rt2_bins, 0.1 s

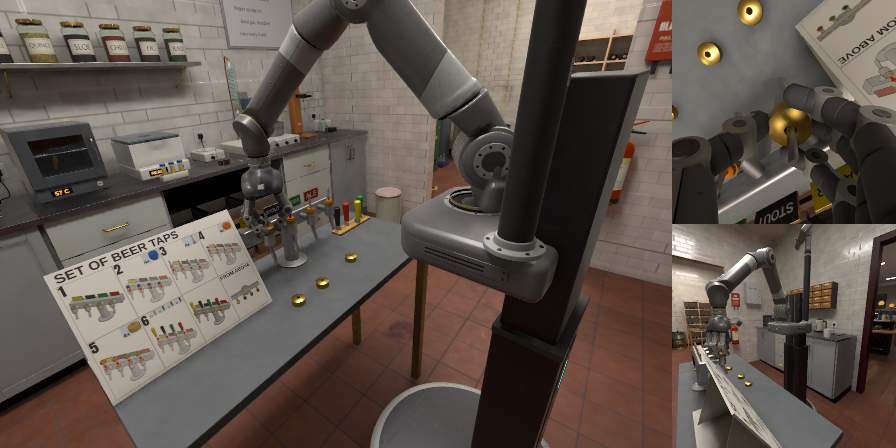R 563 226 1012, 0 1 -100, 60 80 0, 33, tips 0 -24 175, 30 8 173, 0 33 179, -30 8 173. Base. Camera -190 668 1392, 66 -62 -42, -70 -71 -6

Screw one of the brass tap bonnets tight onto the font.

0 127 128 127 128 129 89 224 128 128 128 128 128 128 128 128 128 128 128 128 128 128 128
